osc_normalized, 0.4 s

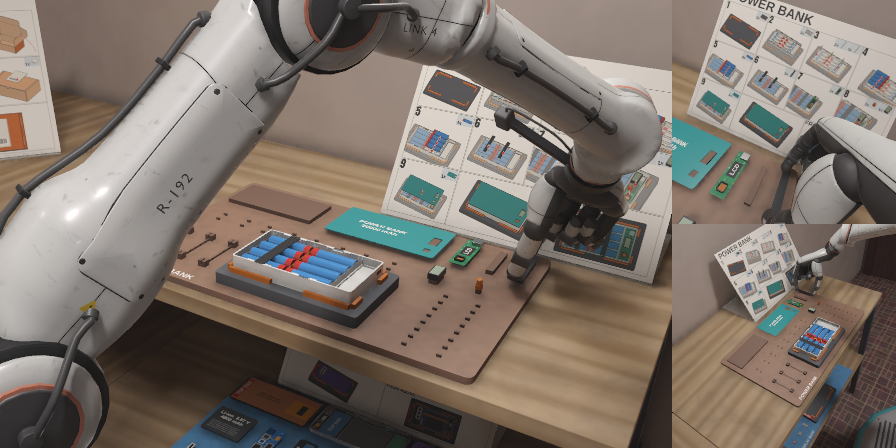R 701 -305 38, 4 30 -95, 99 -16 -1, 38, tips 21 25 177, 22 108 178, 9 61 96, -14 58 86, -30 57 77. Camera -298 -366 527, 86 29 -43, 34 -94 4

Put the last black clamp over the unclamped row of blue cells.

[-0.074, 0.118, 0.216, 0.000, 0.000, 0.000, 0.66, 0.000, 0.000, 0.000, 0.000, 0.000, 0.000, 0.000, 0.000, -0.006, 0.002, 0.009, -0.009, -0.006, 0.008, -0.005]
